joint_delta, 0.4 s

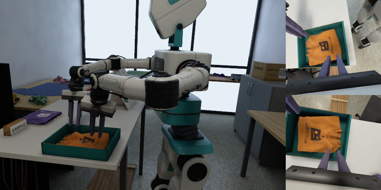R joints 88 17 -94 73 -87 74 -19, 553 -30 76, 6 19 -98, 96 -28 1, 28. L joints 89 55 -93 115 -88 69 -46, 433 151 101, 9 -31 -95, -95 25 -17, 23. Torso joints 403. Base. Camera 377 981 480, -16 -96 -24, -99 15 4

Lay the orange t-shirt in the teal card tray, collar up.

R522551521586518479533500 L499500500499500500499500 B500500500
